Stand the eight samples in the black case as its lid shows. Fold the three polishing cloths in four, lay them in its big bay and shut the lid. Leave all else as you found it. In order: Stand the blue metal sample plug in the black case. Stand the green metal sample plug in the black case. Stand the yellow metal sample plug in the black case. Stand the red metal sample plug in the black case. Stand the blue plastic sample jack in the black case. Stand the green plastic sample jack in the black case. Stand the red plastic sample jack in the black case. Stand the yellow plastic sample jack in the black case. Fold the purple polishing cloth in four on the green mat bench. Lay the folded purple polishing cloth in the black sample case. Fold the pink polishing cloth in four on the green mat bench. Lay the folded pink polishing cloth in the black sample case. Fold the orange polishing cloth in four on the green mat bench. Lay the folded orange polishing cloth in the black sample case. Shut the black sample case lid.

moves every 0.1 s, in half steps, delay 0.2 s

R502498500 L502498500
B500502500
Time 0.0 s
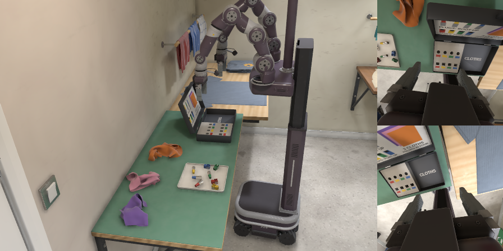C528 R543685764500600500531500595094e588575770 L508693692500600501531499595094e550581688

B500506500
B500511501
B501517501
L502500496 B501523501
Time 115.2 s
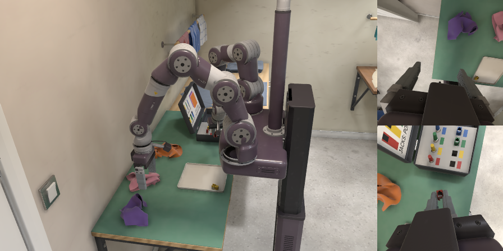C528 R524734660494584555600501508016e529616627 L450693501500600501524499597094e491580500

R522498550526528497500
R524502550524528497500
R524508553524526495500
R523520556520522496500
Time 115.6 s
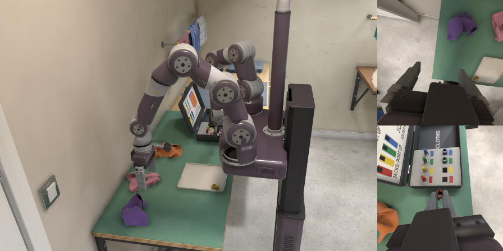C528 R528734669506574567600501490016e526622629 L450693501500600501524499597094e491580500

R518538554514514496500
R515546545
R510540533502502500500
R506528519
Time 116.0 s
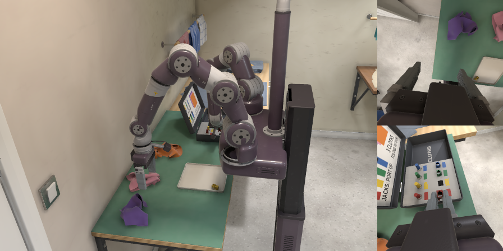C528 R532741681515567573598500479016e525634635 L450693501500600501524499597094e491580500

R505514507
hold
R500498498
hold
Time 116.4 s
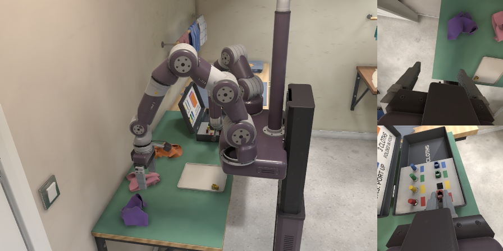C528 R533745684516567573598500479016e526638637 L450693501500600501524499597094e491580500

hold
hold
R502498496
hold
R500498498
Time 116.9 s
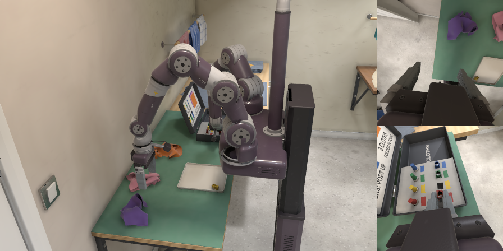C528 R532745684516567573598500479016e526638637 L450693501500600501524499597094e491580500

hold
hold
R502502498
R502504496
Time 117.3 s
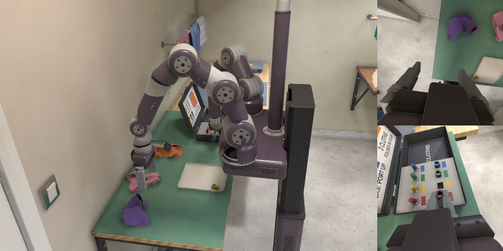C528 R532745684516567573598500479016e526638637 L450693501500600501524499597094e491580500

R502504496
hold
hold
R502498500
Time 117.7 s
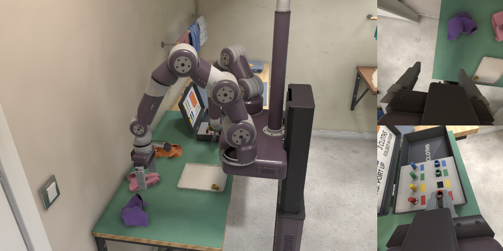C528 R532746683515567573598500479016e526639637 L450693501500600501524499597094e491580500

hold
R502500500
hold
R502504500
R502508500
R502510498
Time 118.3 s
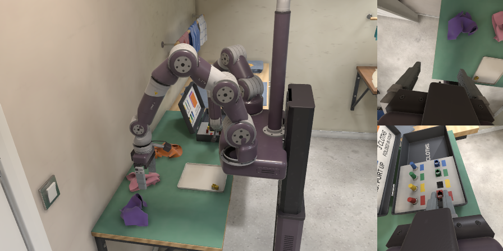C528 R532746683516567573598500479016e526639637 L450693501500600501524499597094e491580500

R502510500
hold
R502500500
hold
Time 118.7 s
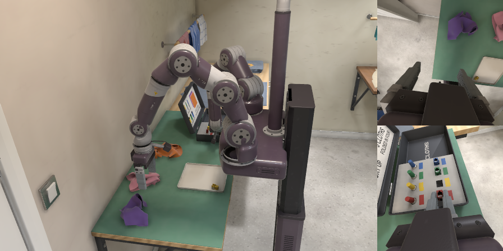C528 R532748683515567573598500479016e526641637 L450693501500600501524499597094e491580500

hold
R502498498500500500513
hold
hold
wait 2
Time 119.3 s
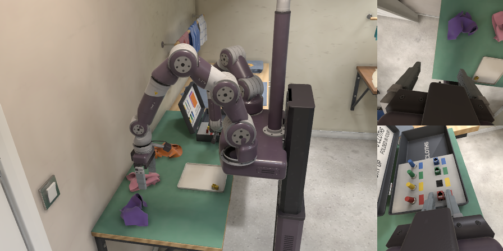C528 R532748683516567572598500479029e526641637 L450693501500600501524499597094e491580500

hold
R498478486500500500507
R495460474
R495466478e482470498 Le500500502
Re476490521 Le502500500
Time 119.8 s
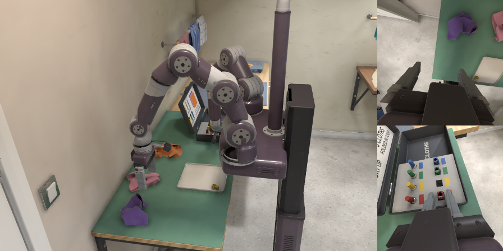C528 R531745681515567572598500479036e525637636 L450693501500600501524499597094e491580500

Re472502536 Le502500500
R502500502e472504538 Le502500500
Re474504535 Le502500500
Re475506531 Le502500500
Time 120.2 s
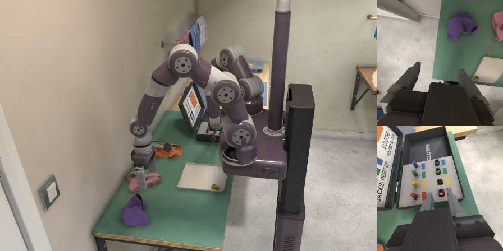C528 R531743680516567572598500479036e519636641 L450693501500600501524499597094e491580500

Re477508529 Le502500500
Re477508529 Le502500500
Re481510528
Re481510524 Le502500500
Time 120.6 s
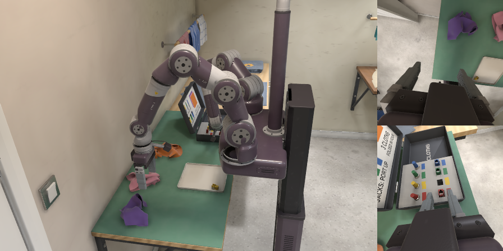C528 R531743680516567572598500479036e515637648 L450693501500600501524499597094e492581500

hold
R500498498500500502508
R487484477500496500500
R471466445497492494500
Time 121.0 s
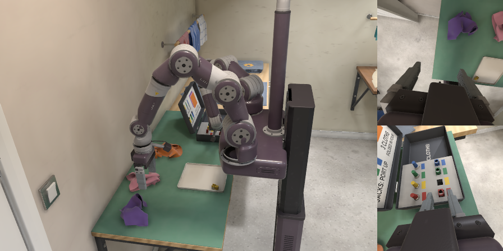C528 R531743680516567572598500479037e512638651 L450693501500600501524499597094e492581500

R455470423493486491500
R442490416490482487500
R439506413488482485500
R441512410484484486500
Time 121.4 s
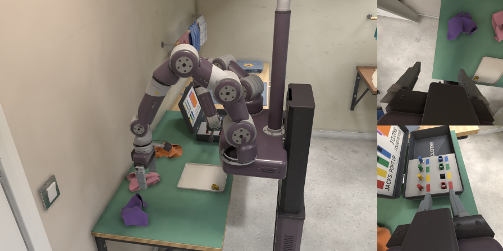C528 R524739668513569571599495486044e499633637 L450693501500600501524499597094e492581500

R445514408480488488500
R451514405479492490500
R458516400475496493500
R465516395469502496500
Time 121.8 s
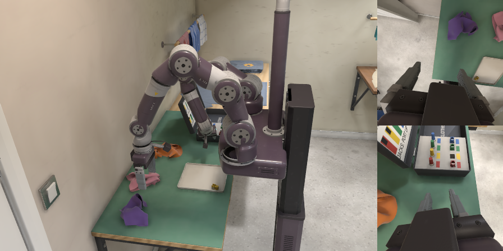C528 R512741649513575564599485498044e487631615 L450693501500600501524499597094e492581500

R476516398466508498500
R485514403464514502500
R491514410464516504500
R496512418464518506500
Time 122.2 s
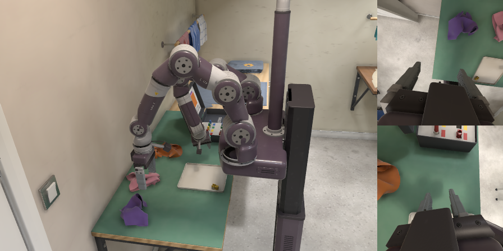C528 R506744628517586548598482499044e484626601 L450693501500600501524499597094e492581500

R499510422465520508500
R501510425467520510500 Le492496501
R502510429467520512500
R504508431467520514500e538494500
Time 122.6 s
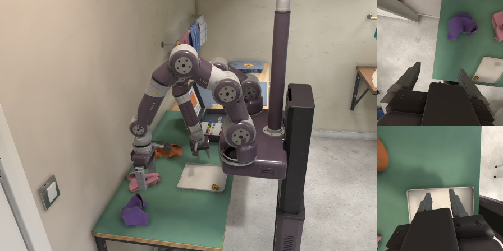C528 R505747611517596524598485490044e486624598 L450693501500600501524499597094e491580500

R508504433467520514500e527498503 Le500502500
R511504438471520511500e527500503 Le500498500
R509504441471520513500
R509504441470520516500
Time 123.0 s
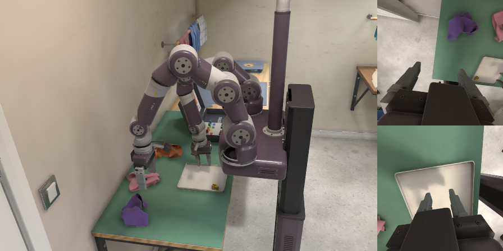C528 R506748597510599502597491480044e492623597 L450693501500600501524499597094e491580500

R511502438470520518500
R511504438470520518500
R518506433472518517500
R532512428476516517500
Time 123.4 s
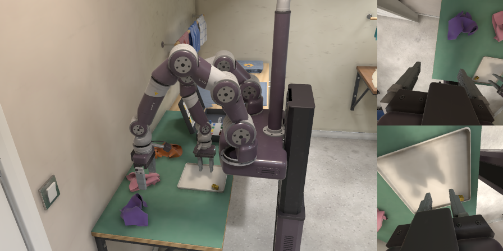C528 R507750584497598481594497466044e492627597 L450693501500600501524499597094e491580500

R538516433482512514500
R540516449
R531512470
R517506488
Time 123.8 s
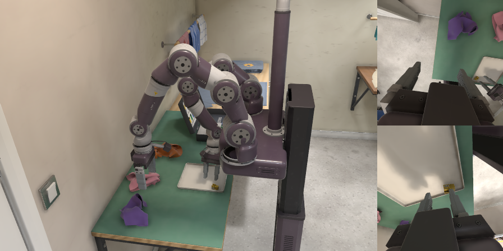C528 R513753572487595470591500459044e492637586 L450693501500600501524499597094e491580500

hold
hold
hold
hold
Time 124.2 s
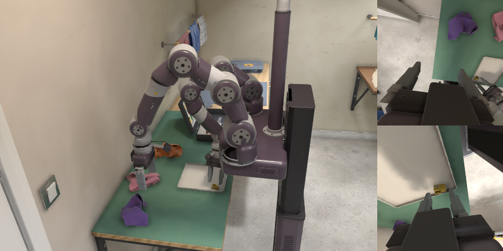C528 R516754569486594469591500458044e493639584 L450693501500600501524499597094e491580500

hold
R504498500
hold
hold
R502500502
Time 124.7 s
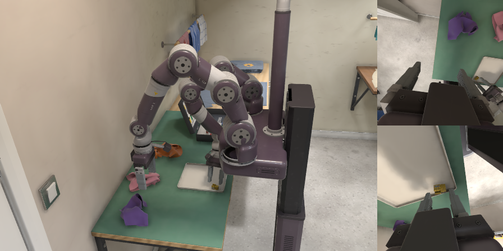C528 R516754569486594469591500459044e493639583 L450693501500600501524499597094e491580500

hold
hold
R502506500
R502514500
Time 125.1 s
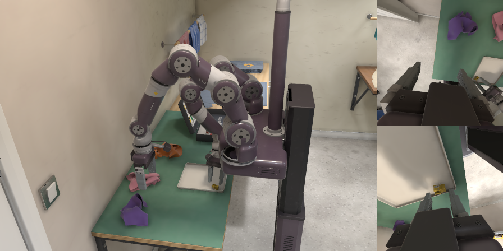C528 R516754569486594469591500459044e493639584 L450693501500600501524499597094e491580500

R502522500
R502526502
R502524502
R500516500
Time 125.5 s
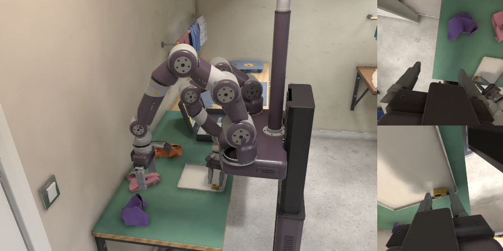C528 R516758569486594469591500459044e493644584 L450693501500600501524499597094e491580500

R502508500500502502500
hold
hold
hold
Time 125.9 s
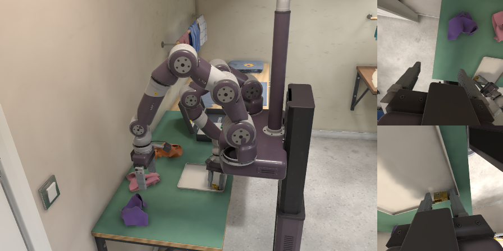C528 R516761569485594469591501458044e493646583 L450693501500600501524499597094e491580500

R500498502500500500495
hold
R502498500498500500495
hold
R502500500500500500495
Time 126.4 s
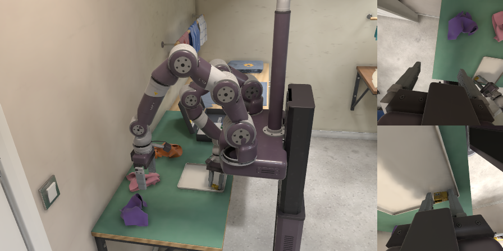C528 R516761569485594469591500458035e493646584 L450693501500600501524499597094e491580500

hold
R502500502500500500495
hold
R502500500500500500495
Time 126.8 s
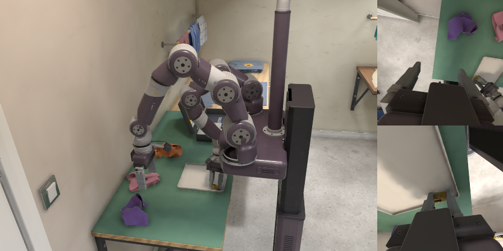C528 R516761569485594469591500458031e493646584 L450693501500600501524499597094e491580500

hold
hold
hold
R497488510500494500500
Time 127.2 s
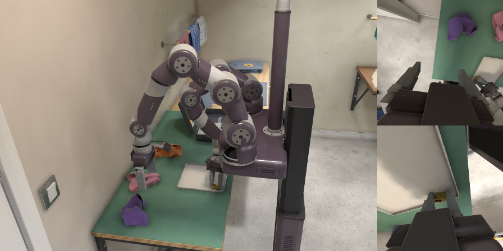C528 R516761569485594469591500458031e493646584 L450693501500600501524499597094e491580500

R492478519500486500500
R490482521500476500500
R490494517500470500500
R488498518500464500500
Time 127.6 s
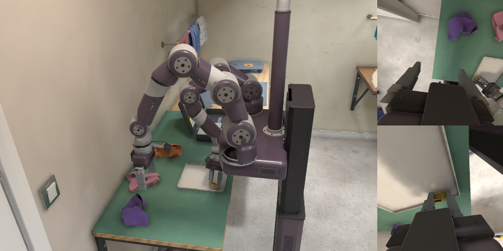C528 R515758571487594468593500464031e492642591 L450693501500600501524499597094e491580500

R490498517500464500500
R490498517500464500500
R490500517500464500500
R488500518500464500500
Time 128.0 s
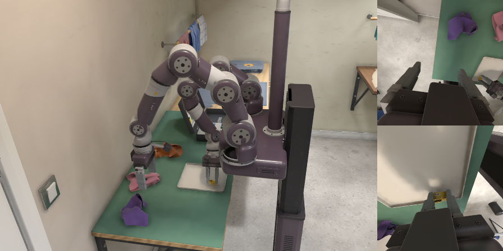C528 R512758575497594466600500492031e491639598 L450693501500600501524499597094e491580500

R488498518500464500500
R490498517500464500500
R490498519500462500500
R490498519500462500500
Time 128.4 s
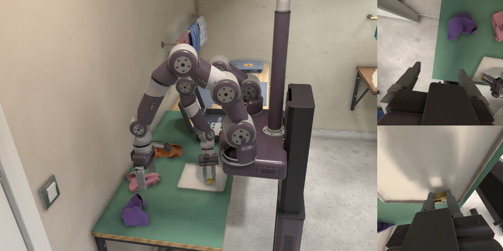C528 R510758579505594466599500515031e489637602 L450693501500600501524499597094e491580500

R490498519502464500500
R490500519502464500500
R488500520500464500500
R488500520500464500500
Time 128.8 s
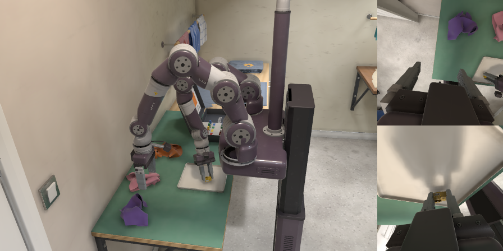C528 R507758583514594469591500541031e486636604 L450693501500600501524499597094e491580500

R490500519500464502500
R490498519500464502500
R490498519500464500500
R490498519500464500500
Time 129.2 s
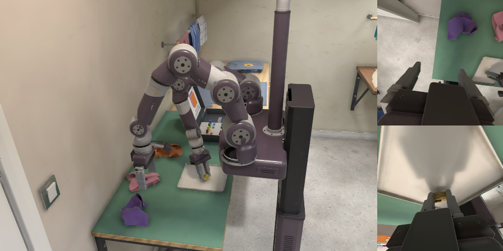C528 R504758587521594473577501563031e482635605 L450693501500600501524499597094e491580500

R490500519500464500500
R488500522500464500500
R490500521502464500500
R490498521502462500500
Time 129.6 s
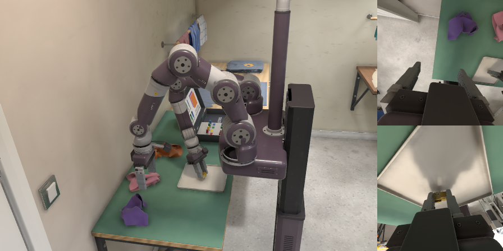C528 R502758591527594480558501581031e480635604 L450693501500600501524499597094e491580500

R490500519500464500500
R494510515500476500500
R499518506
R502514502502496500500
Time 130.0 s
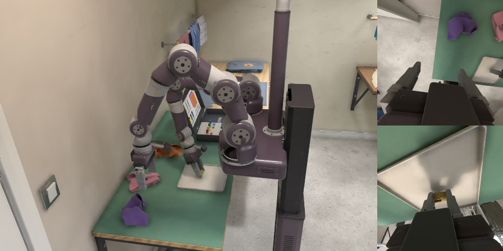C528 R499758595532594487536501593031e479635603 L450693501500600501524499597094e491580500

hold
R502498500
hold
R502498500498500500492
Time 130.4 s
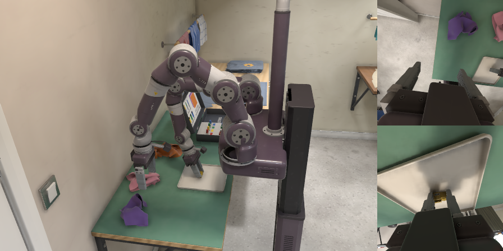C528 R498760596532594489534500594031e479637603 L450693501500600501524499597094e491580500

R502500500
R502500500500500500513
R502500500
hold
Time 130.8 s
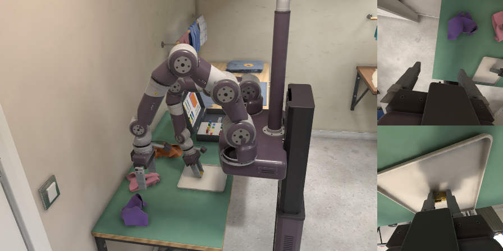C528 R499760596532594488534500594031e479637603 L450693501500600501524499597094e491580500

hold
hold
hold
hold
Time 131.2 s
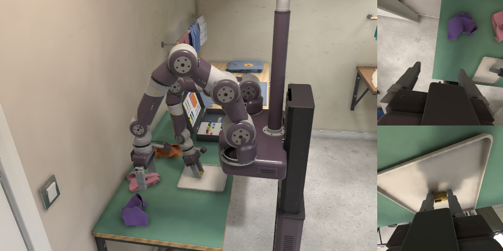C528 R498761595532594489534500594044e479638603 L450693501500600501524499597094e491580500

hold
R502494500
R502472500
R502452500500502500500
R504454500498514498500
R506470499497526494497
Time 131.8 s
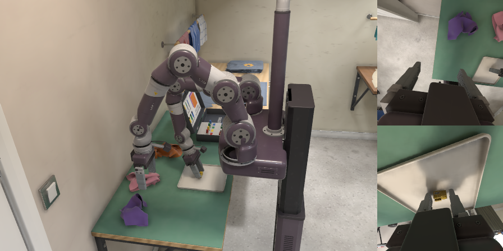C528 R498757596532594489534500594044e479632603 L450693501500600501524499597094e491580500

R506484501497532492500
R506494501495534493500
R506498499495536493500
R506498499495536493500
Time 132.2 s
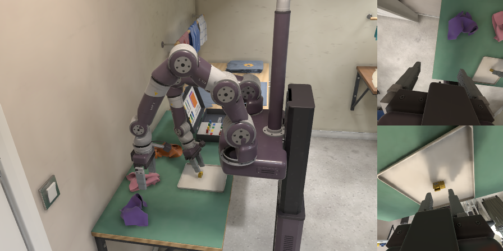C528 R499751596533593481550500586041e481629608 L450693501500600501524499597094e491580500

R506498499493534495500
R504498500493534495497
R504498500493534495497
R504498500493534495500
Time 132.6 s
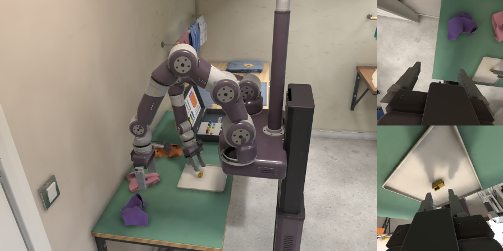C528 R500751596531590469570500571041e482631615 L450693501500600501524499597094e491580500

R504498500493534495500
R502498500494534497500
R502498498492536497500
R502498500492536497500
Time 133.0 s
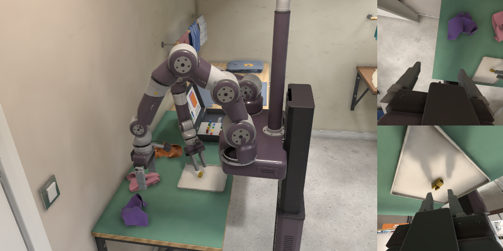C528 R500751596525587458586500551038e485632622 L450693501500600501524499597094e491580500

R502498500492534497500
R502498500492534499497
R502496500492534499500
R500496502492534499500
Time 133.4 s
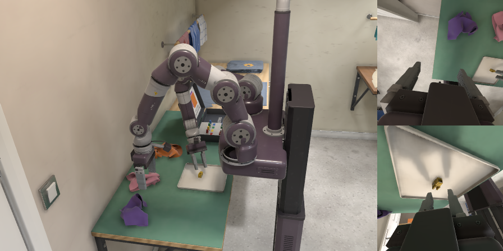C528 R500751596515584447596500528037e489635630 L450693501500600501524499597094e491580500

R500498502492534499500
R500498502492536501500
R500498502492536501500
R498498502492534501497
